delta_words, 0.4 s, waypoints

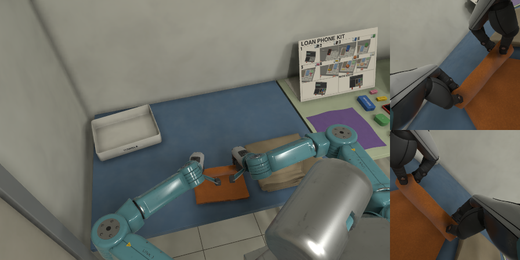R 115 901 607, -3 99 14, -23 -15 96, 3, tips 16 33 125, 21 51 126, 6 52 126. L -33 902 589, 1 99 15, -4 15 -99, 1, tips 14 -35 124, 21 -51 126, 4 -51 126. Base. Camera 1781, -4 75 66, 100 6 0

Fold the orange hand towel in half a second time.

R right 4 down 10 near 17 tipaway 1 close 3t505540480i496472485m499486492 L right 4 down 10 near 19 tipaway 1 close 1t506461480i497526486m501515492 B500500500
